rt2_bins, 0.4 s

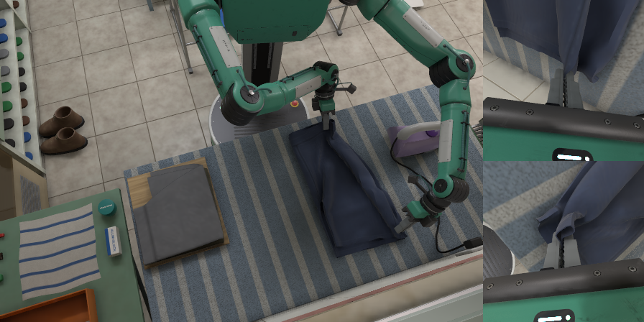R 369 195 862, 51 12 -85, 86 -3 51, 4. L 770 371 888, 35 -44 -82, -7 87 -50, 3. Base. Camera 973 -144 2037, -38 2 -93, 6 100 -1

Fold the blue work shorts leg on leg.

0 126 132 120 108 129 161 242 128 136 106 117 127 125 242 128 128 128
